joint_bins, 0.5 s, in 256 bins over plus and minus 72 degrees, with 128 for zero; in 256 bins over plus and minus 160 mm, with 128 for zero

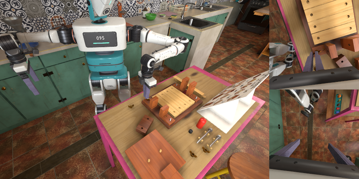R joints 103 85 -88 121 -81 102 -77, 340 -390 175, 0 0 -100, 92 40 0, 128. L joints 84 61 -86 119 85 -91 -10, 393 268 78, 1 4 -100, 93 37 2, 9. Torso joints 382. Base. Camera 970 121 678, -73 9 -68, 11 99 1

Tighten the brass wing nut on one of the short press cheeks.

128 128 128 128 128 128 128 255 128 128 128 128 128 128 104 0 128 128 128 128
